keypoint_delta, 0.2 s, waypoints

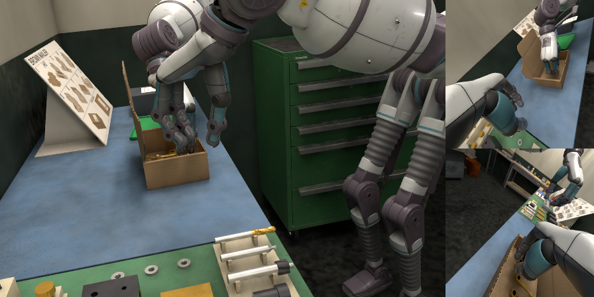R -114 332 851, 0 100 0, 27 0 -96, 6, tips 22 44 153, 30 70 155, 6 71 155. L -57 214 595, 1 100 0, 90 -1 -44, 27, tips 21 -34 153, 30 -82 154, 6 -82 155. Base. Camera 1243, -3 38 92, 100 9 0

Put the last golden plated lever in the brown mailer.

R500527500502500494498500506t500507498i499495498m500496498 L500499500495500501503500497t500500500i500500500 B500500500
